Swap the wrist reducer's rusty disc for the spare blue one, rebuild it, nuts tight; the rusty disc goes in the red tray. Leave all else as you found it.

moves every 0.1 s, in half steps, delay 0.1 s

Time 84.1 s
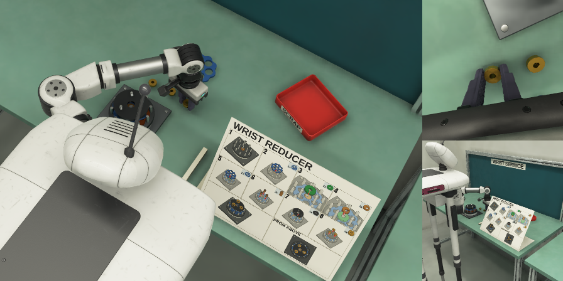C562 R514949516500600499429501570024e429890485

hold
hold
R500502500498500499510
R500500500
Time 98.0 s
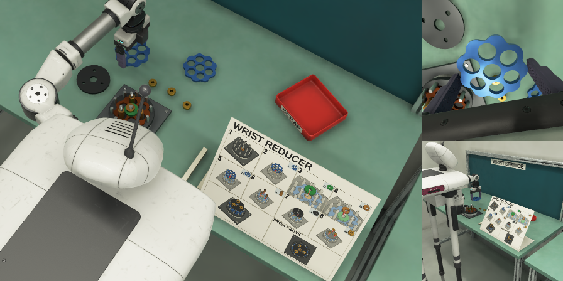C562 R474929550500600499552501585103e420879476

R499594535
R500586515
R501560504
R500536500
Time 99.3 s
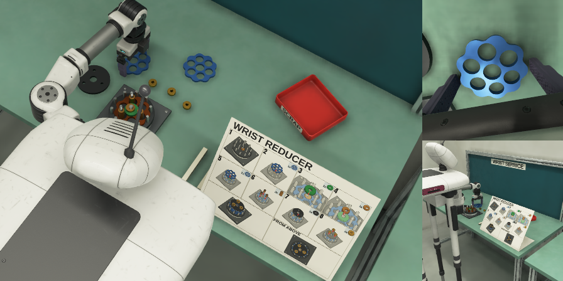C562 R474951556500600499552501585110e424891481

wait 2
R500474500500498500500
R499446498500492500460
R498420491500474500460
R499408481500458500460e493458488
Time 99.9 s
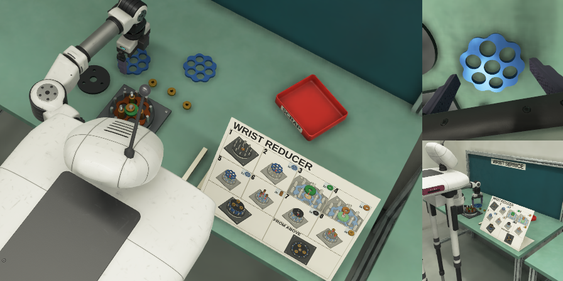C562 R474945556500600499550501587110e424888481

R499410458500448500460
R499424435500444500460
R499446415500444500460
R500470402498448499470
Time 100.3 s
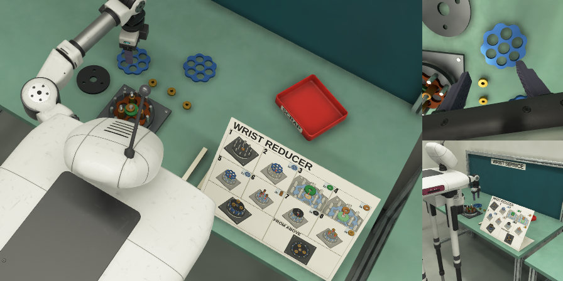C562 R474926547500600500515500599064e420878475

R500488396498452499500
R498500394498454499500
R499504392498456499500
R498506396498460499500
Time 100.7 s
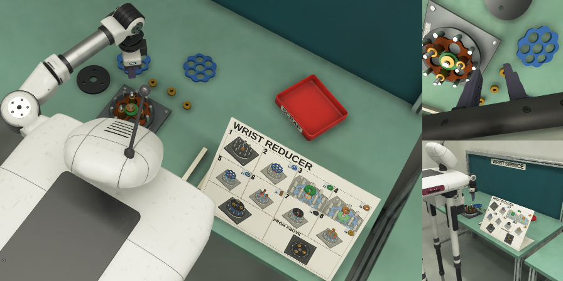C562 R473922526500600500478500598034e410873461

R499504413500466500500
R500504434498474499500
R500504463498486499500
hold
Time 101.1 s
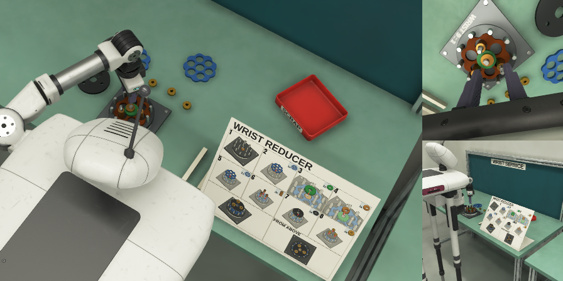C562 R473923506499600500454500589034e403871449

hold
hold
R502520501
R502538501
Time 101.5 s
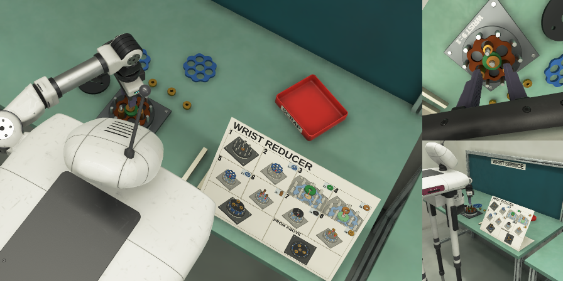C562 R473923505500600499452500588034e403871448

R499546502
R500544500
R500536500
R500526500
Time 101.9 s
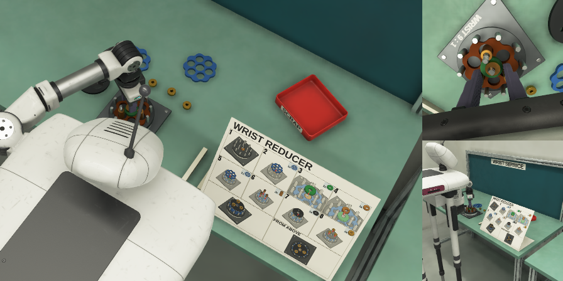C562 R473932505500600499452501588034e402875449

R500516500
R500510500
hold
hold
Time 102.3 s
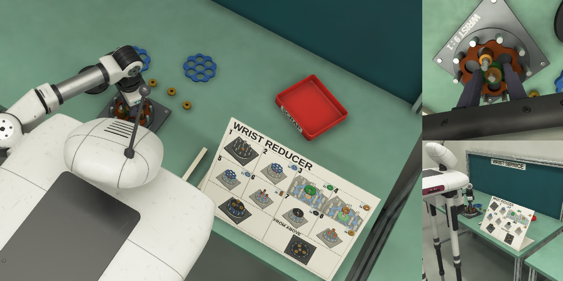C562 R473936505500600499452501588034e402877449

R500500500500500500466
hold
hold
hold
hold
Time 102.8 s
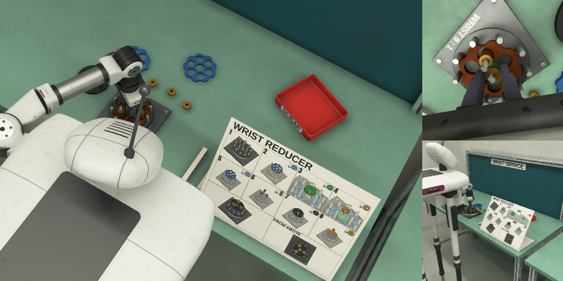C562 R473937505500600499452501588025e402877449

hold
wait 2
R500490500
R500480500
R500466500
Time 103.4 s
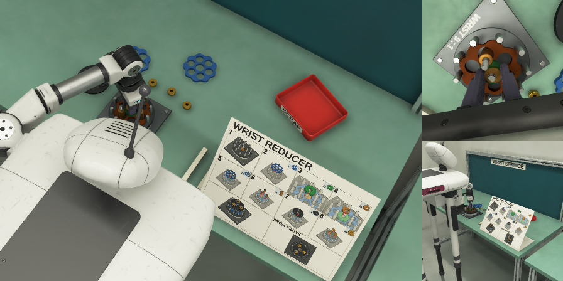C562 R473935505500600499452501588025e402876449

R500454500
R498452499
R500456500
R500474500
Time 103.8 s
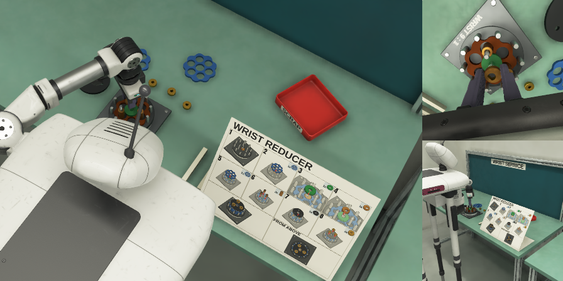C562 R473926505500600499452500588025e403872448

R500492500
hold
hold
R471498507
R439496512
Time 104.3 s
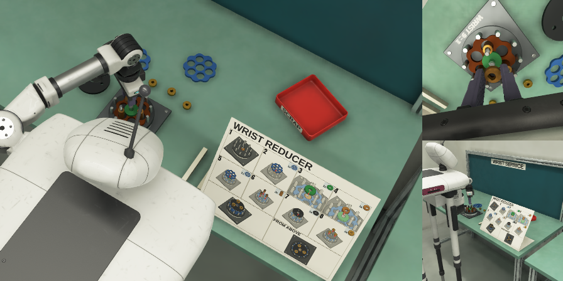C562 R472924505500600499452501588025e403871448

R414498518
R401504520500500500500
R399522522
R405542520
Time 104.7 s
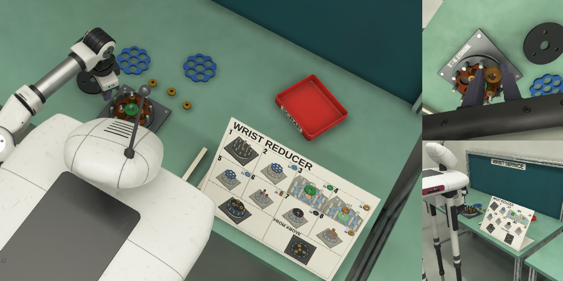C562 R453924510501600499452501588025e399874439

R427568515
R449588511
R471592507
R489580503
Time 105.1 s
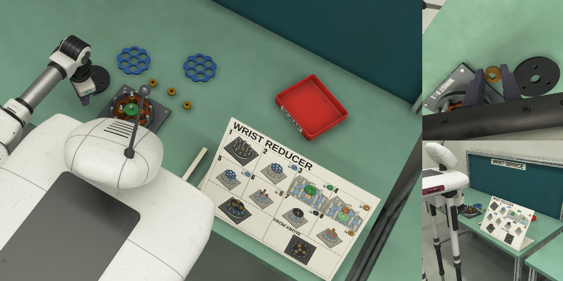C562 R439940513500600499452501588025e396883434

R498556501
R500534500
R500516500
hold
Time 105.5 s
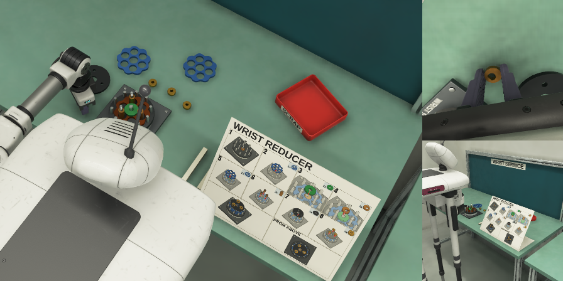C562 R438951513500600499452501588025e395889433

hold
R500502500500500500510
R500500500
hold
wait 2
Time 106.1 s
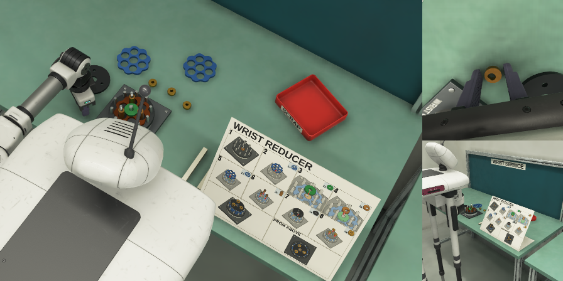C562 R438951513500600499452501588035e395889433

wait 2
R500476500
R502448501500500500512
R507424498
R516414496
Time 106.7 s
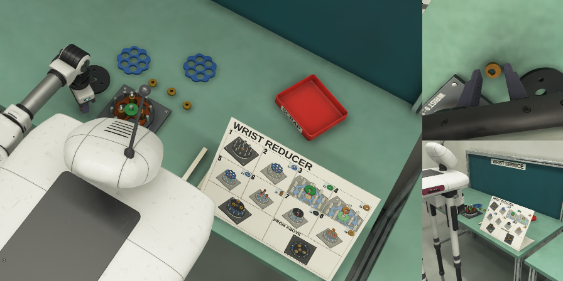C562 R438945513500600500452500588035e395886433

R536414491
R555424488e511466520
R575446483
R588466481
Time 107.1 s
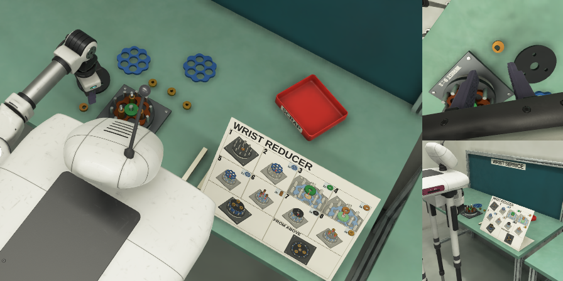C562 R445927511500600500452500588047e397877435

R595484478
R593496478
R578502482
R559504487
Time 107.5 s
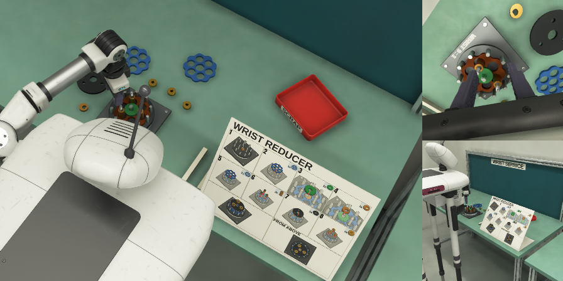C562 R465923506499600499452500588047e401872443

R533502493
hold
hold
hold
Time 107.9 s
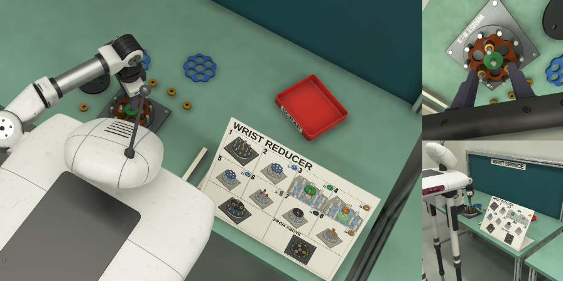C562 R473923504500600499452500588047e403871448

hold
R500524500
R500548500
R499558502
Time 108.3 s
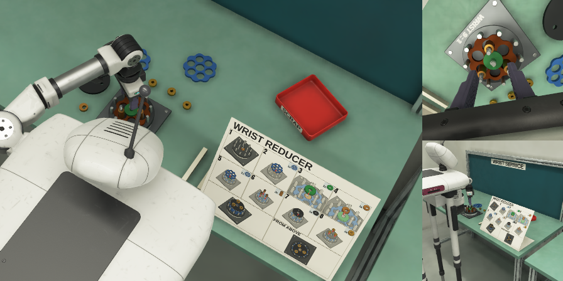C562 R473925504500600499452501588047e403872448

R500554500
R500540500
R500526500
R500516500
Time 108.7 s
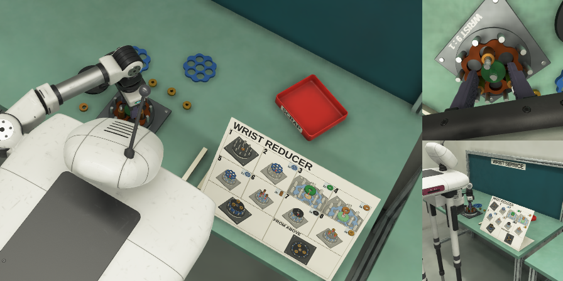C562 R473936505500600499452501588047e402877449

R500510500
R500504500
hold
R500500500500500500460
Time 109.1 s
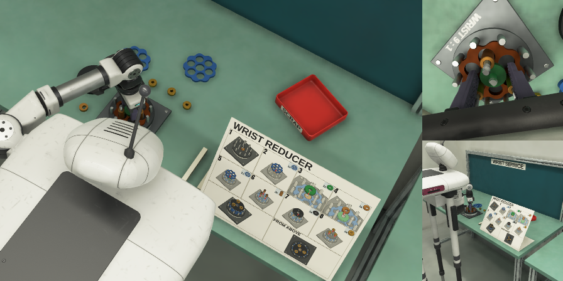C562 R473939505500600499452501588047e402878449

R500500500500500500460
R500500500500500500460
R500500500500500500460
R500500500500500500490
R500500500500500500490
R500500500500500500490
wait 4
R500490500
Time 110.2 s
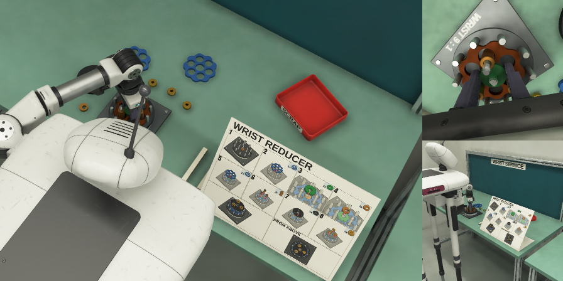C562 R473939505500600499452501588039e402878449

R500476500
R500460500
R500448500
R500444500
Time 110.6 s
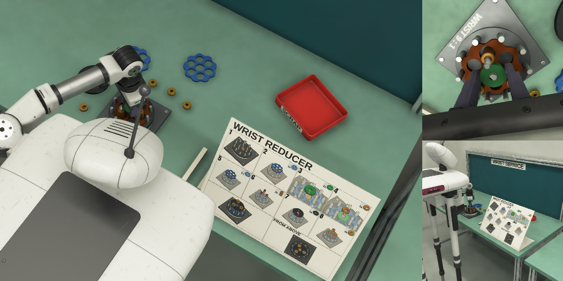C562 R473934505500600499452500588039e402876448

R500450500
R500470500
hold
hold
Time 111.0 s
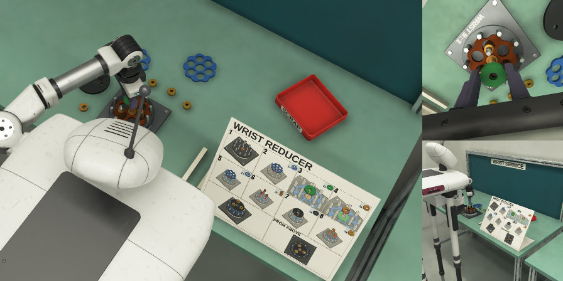C562 R473924505500600499452501588039e403871448

hold
R468498510
R432496521
R407496528
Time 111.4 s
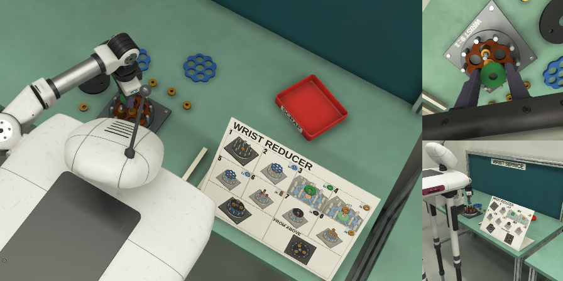C562 R469923506500600499452501588039e402871446

R393496533
R389498536
R387500535
R389514534
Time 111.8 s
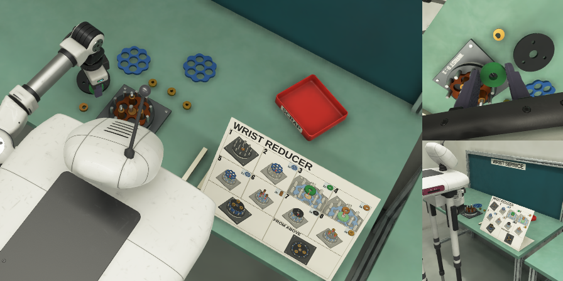C562 R446923514501600499452501588039e398875438

R396536532
R416564527
R436588522
R463598515
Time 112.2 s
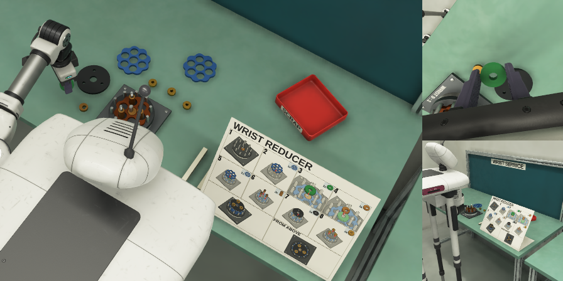C562 R425933520501600499452501588039e396881435

R484592506
R498568501
R500540500
R500518500
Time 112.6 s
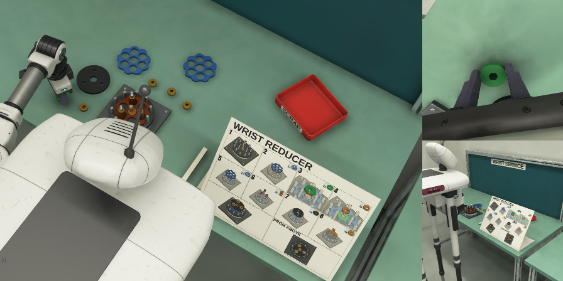C562 R422950521500600499452501588039e395890435

R500506500
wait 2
R502502501500500500510
R502500501500500500508
hold
R500500500
hold
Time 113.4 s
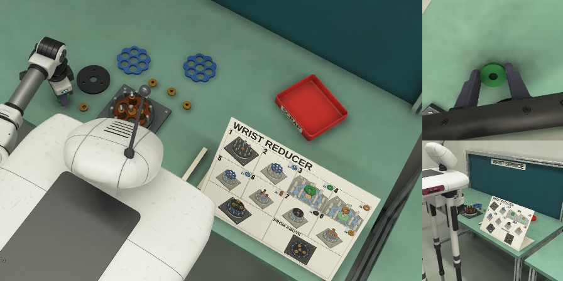C562 R422951521500600499452501588044e395891435

hold
hold
hold
R500472500500502500500
R502442499500510500540
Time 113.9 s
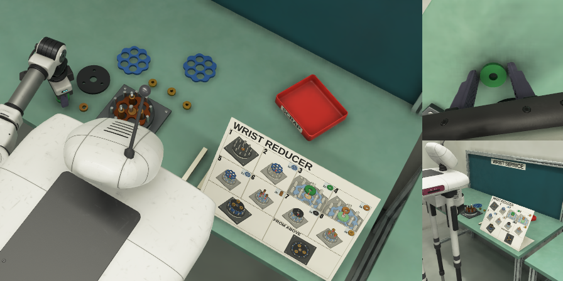C562 R422951521500600500453500588047e395891435

R511416497500526500540
R522404494500542500540
R545408487498552499540
R570424480498556499540
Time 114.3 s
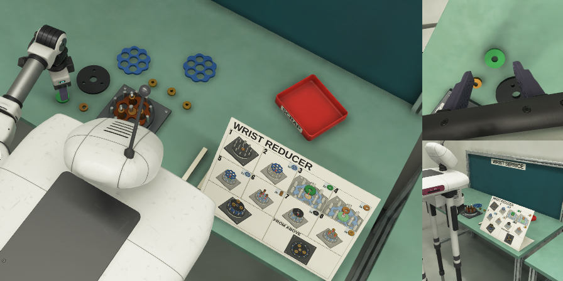C562 R424934521500600500469500595070e396883435

R590452473500556500500
R600476469500552500500
R606492469500546500500
R608500470498544499500
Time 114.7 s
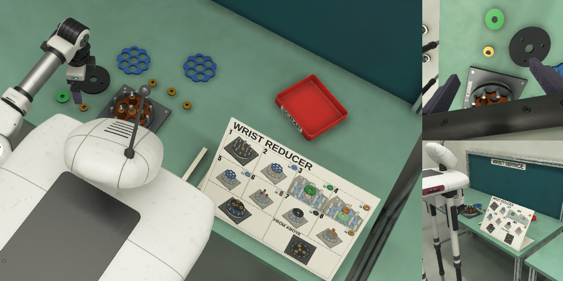C562 R442923515500600500510500599110e397877437

R608504470498542499500
R604504468499540498500
R588504474501534498500
R565502481501526498500
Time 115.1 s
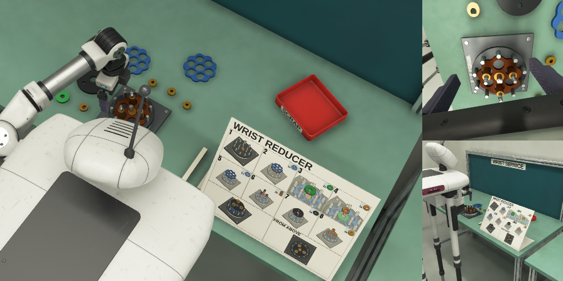C562 R465923508500600499541501591110e401877446

R536502489500514500500
hold
hold
hold
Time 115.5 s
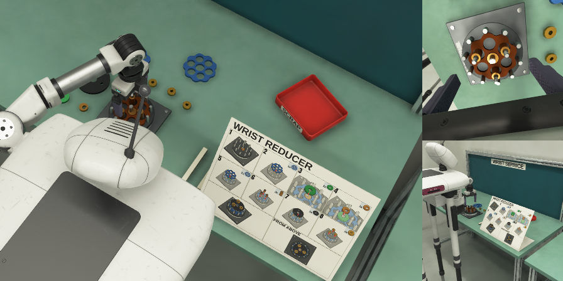C562 R474923505499600500552501585110e403877451

R500500500
hold
R500510500
R500526500
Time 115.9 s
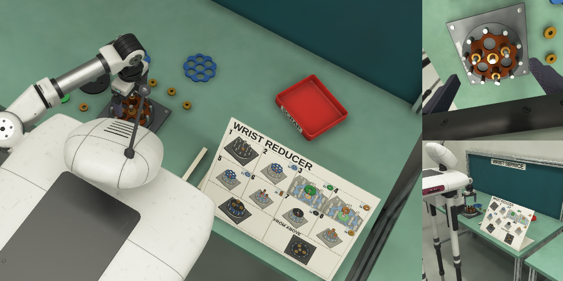C562 R474923505500600500552501585110e403877451

R500540500
R500544500
R500544500
R500542500
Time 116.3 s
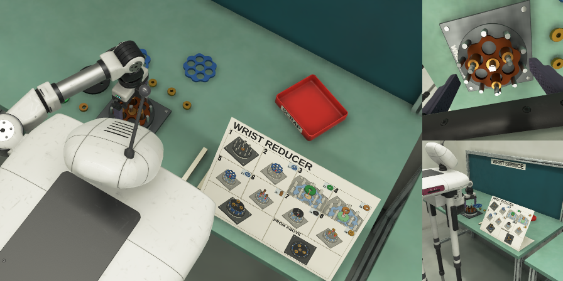C562 R474932505500600499552501585110e402880451

R500538500
R500528500
R500520500
R500512500
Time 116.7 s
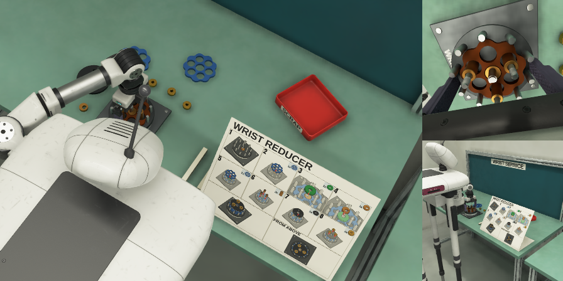C562 R474939505500600499552501585110e402884451

R500508500
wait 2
R500500500500500500460
R500500500500500500460
R500500500500500500460
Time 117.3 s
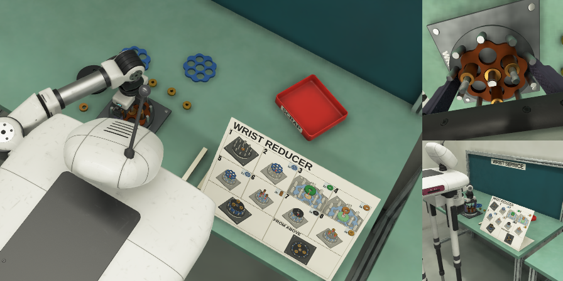C562 R474941505500600499552501585110e402885451

hold
R500500500500500500460
R500500500500500500490
R500500500500500500490
R500500500500500500490
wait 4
R500488500
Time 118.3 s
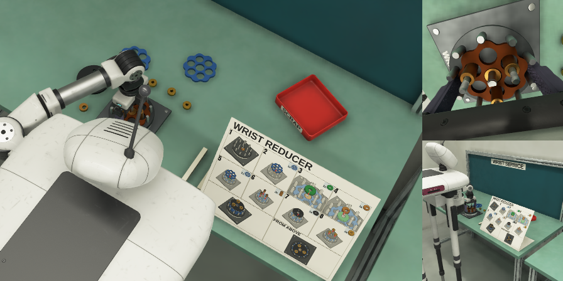C562 R474941505500600499552501585103e402885451

R500472500
R500452500e502486501
R500438500e504478501
R500434500
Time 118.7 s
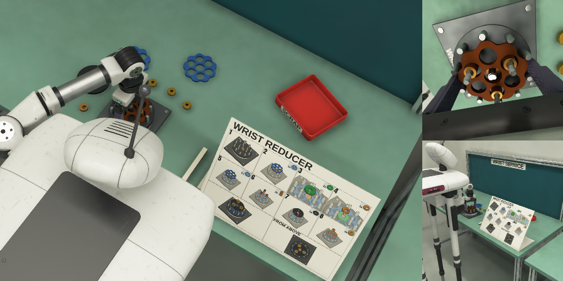C562 R474935505500600500552501585103e402883451

R500440500
R500464500
hold
hold
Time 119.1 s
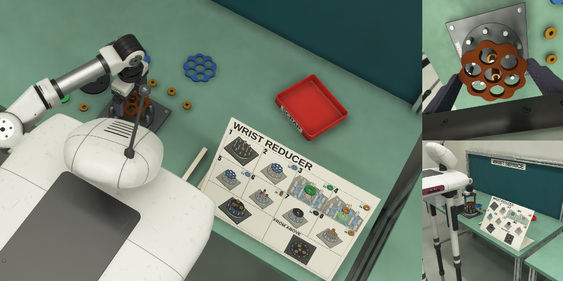C562 R474924505500600500552501585103e403878451

hold
R531498507501494498500
R564496516501486498500
R589496522500480500500
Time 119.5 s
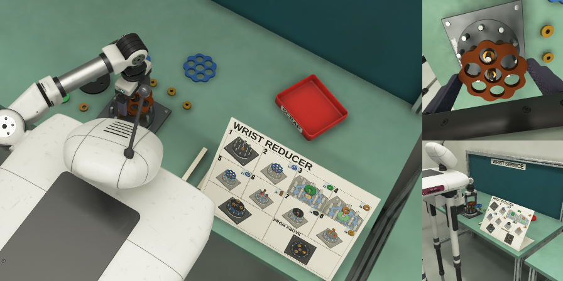C562 R479924506500600500549500587103e404877453

R603494526500476500500
R609494526500474500500
R611494526501474498500
R612494524501474498500
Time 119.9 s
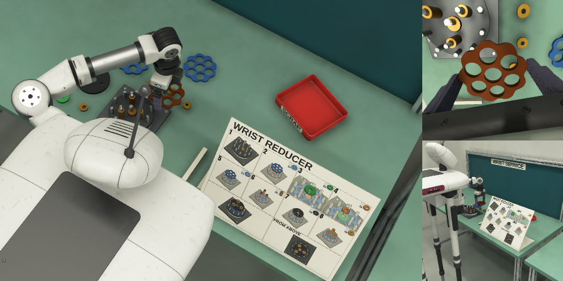C562 R501923512500600499532501595103e417872470

R612494524501474498500
R613494521500474500500
R611496518500474500500
R612496516501474498500
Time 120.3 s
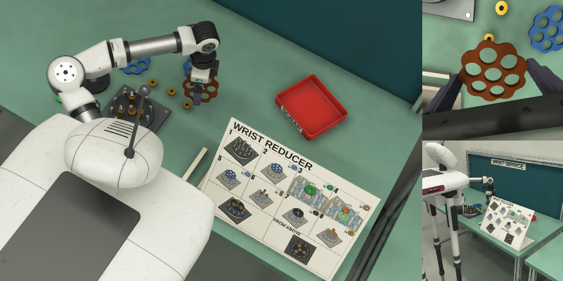C562 R525922516499600499513501599103e437867485

R613496512501474498500
R613496510501474498500
R612496508502474501500
R613496504502474501500
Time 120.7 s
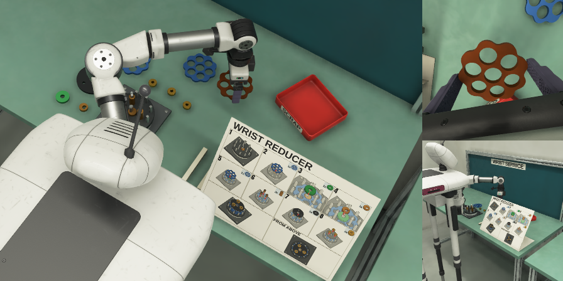C562 R550922519500600499493501600103e459865495

R613496502501474498500
R612498500501474498500
R613498498500474500500
R613500496500474500500
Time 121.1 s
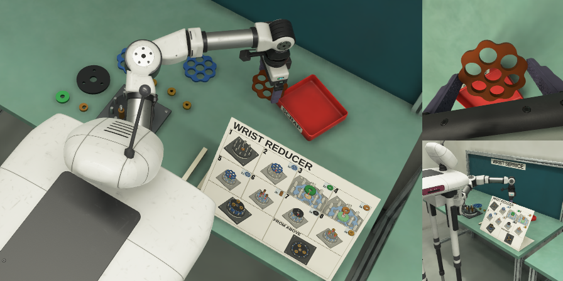C562 R574921519500600499473501596103e483865498

R612504493501474498500
R609512495502472499500
R603522495502472501500
R578536496500474500500
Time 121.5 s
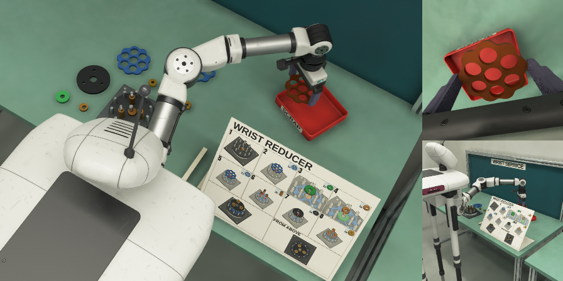C562 R598923517500600499454501589103e508867495

R546542500501480498500
R518528503501488498500
hold
hold
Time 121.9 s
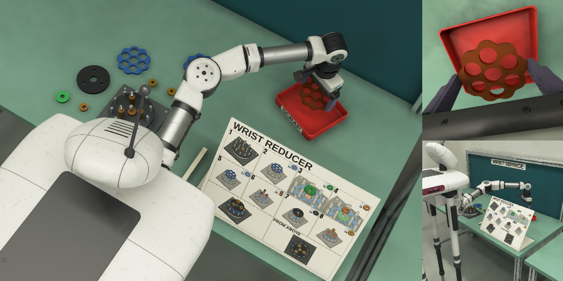C562 R607930517500600499443501582103e520873492

hold
hold
R496530501
R494562500
R496578501
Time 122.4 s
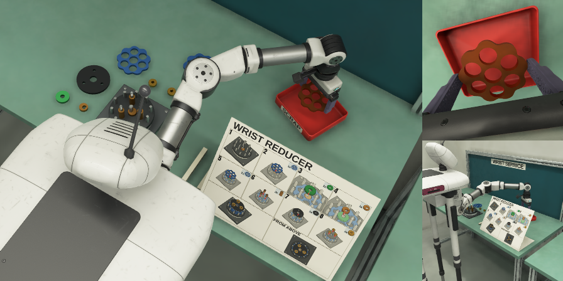C562 R607935517500600499443501582103e519874493

R498574499
R498558499
R498536499
R500514500
